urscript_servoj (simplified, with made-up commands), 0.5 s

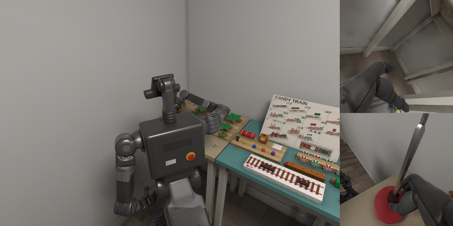R joints 69 47 -57 92 105 -75 -14, 473 -147 914, -35 21 -91, 51 86 0, 17, tips 15 23 124, 15 66 126, 6 44 66, -10 42 59, -21 41 53. L joints -13 13 -29 62 127 -38 -47, 180 0 494, -18 -96 -23, -94 10 33, 96, tips 15 12 123, 21 -106 124, 4 -106 125, -13 -107 122, -28 -104 102. Torso joints 238. Base. Camera -709 231 1670, 83 -27 -49, -33 -94 -6
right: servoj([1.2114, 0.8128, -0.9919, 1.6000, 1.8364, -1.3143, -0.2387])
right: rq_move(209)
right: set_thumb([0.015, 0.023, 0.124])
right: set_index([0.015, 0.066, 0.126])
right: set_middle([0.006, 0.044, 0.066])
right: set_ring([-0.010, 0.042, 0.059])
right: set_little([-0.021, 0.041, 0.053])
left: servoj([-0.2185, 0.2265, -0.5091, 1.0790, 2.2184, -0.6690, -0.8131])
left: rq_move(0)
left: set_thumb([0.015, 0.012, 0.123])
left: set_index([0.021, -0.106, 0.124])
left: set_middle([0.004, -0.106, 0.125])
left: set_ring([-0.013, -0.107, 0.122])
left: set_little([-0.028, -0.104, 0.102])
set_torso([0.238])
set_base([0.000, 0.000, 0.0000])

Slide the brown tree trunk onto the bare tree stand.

right: servoj([1.1787, 0.8137, -0.9966, 1.5984, 1.8209, -1.2898, -0.2603])
right: rq_move(215)
right: set_thumb([0.016, 0.023, 0.124])
right: set_index([0.015, 0.065, 0.126])
right: set_ring([-0.010, 0.042, 0.058])
left: servoj([-0.2182, 0.2260, -0.5085, 1.0777, 2.2189, -0.6700, -0.8142])
set_base([0.000, 0.000, 0.0004])
